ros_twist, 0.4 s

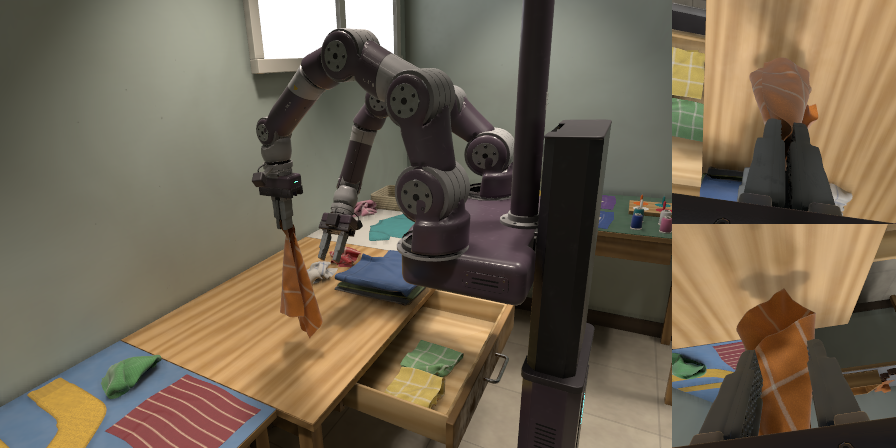R 452 -28 997, -5 64 -76, -100 -7 0, 37. L 459 138 1147, 0 -1 -100, 100 0 0, 8. Base. Camera -225 917 1485, 53 -78 -32, -84 -54 -7

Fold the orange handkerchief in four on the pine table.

right_twist: {linear: {x: 0.000, y: 0.000, z: 0.000}, angular: {x: 0.00, y: 0.00, z: 0.00}}
right_gripper: {position: 0.037}
left_twist: {linear: {x: 0.000, y: 0.000, z: 0.000}, angular: {x: 0.00, y: 0.00, z: 0.00}}
left_gripper: {position: 0.005}
cmd_vel: {linear: {x: 0.000, y: 0.000}, angular: {z: 0.000}}
